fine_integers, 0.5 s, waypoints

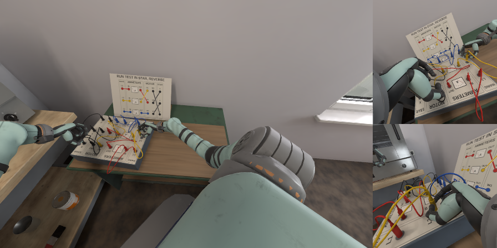R 544 -198 116, 14 89 -44, 99 -9 13, 3, tips 16 27 90, 16 47 92, 6 38 53. L 583 3 239, -26 -27 -93, -72 69 0, 11, tips 14 -22 90, 14 -57 92, 6 -36 62. Base. Head -46 46. Camera 87 -59 697, 42 -50 -75, -72 -69 5
54374,-19762,11643,-15856,-15750,-11213,252,1612,2734,9004,1575,4726,9165,578,3766,5276,58343,288,23862,10876,-25567,2097,1144,1408,-2247,9032,1428,-5654,9153,554,-3650,6248,0,0,0,-8096,8022

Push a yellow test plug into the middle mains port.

54353,-19676,11478,-15670,-15782,-11643,0,1611,3135,8804,1576,4326,8965,578,3770,5269,58358,293,23856,10878,-25568,2093,1132,1446,-2207,9004,1389,-5640,9150,555,-3652,6260,-12,-10,-1,-8080,8014
